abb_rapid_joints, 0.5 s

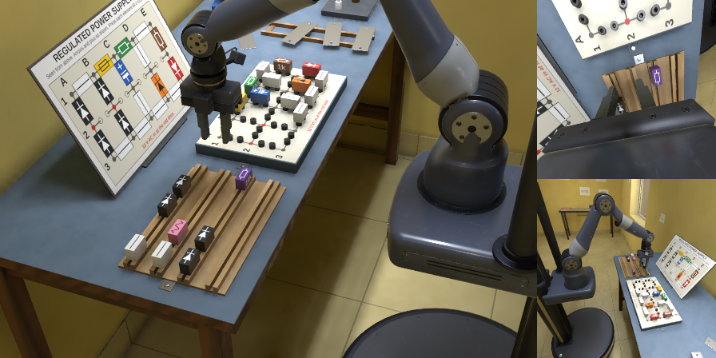R joints -5 41 80 0 60 96, 547 42 93, 0 -1 -100, -100 2 0, 36. Torso joints 520. Base. Camera 6 1090 909, 30 -72 -62, -94 -35 -4
MoveAbsJ [-5.0,40.7,79.9,-0.4,59.6,96.3], vmax, fine, tool0;
g_MoveTo 35.7;
Set_torso [520.3];
Set_base [0.0,0.0,0.0];

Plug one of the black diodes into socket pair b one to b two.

MoveAbsJ [-13.2,50.4,67.6,-0.2,62.0,104.3], vmax, fine, tool0;
